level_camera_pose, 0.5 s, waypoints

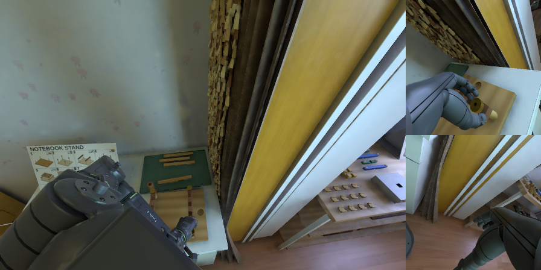R 311 862 -93, -3 100 -9, 31 10 95, 81, tips 13 -10 103, 18 89 104, 3 90 105, -11 90 102, -24 88 86. L -48 754 194, 5 100 3, -35 4 -94, 32, tips 13 -17 105, 20 -61 105, 6 -61 105, -8 -34 55, -18 -33 50. Base. Head 35 45. Camera 1597, 0 70 71, 100 0 0
R578716227497600491531510595081t500500500i500500500m500500500r500500500l500500500 L488688298505600503465504406032t500500500i500500500m500500500r500500500l500500500 B500500500 E500500

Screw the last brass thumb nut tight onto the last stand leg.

L488689299500600500462500407005t500493500i500509500m500509500 E499500
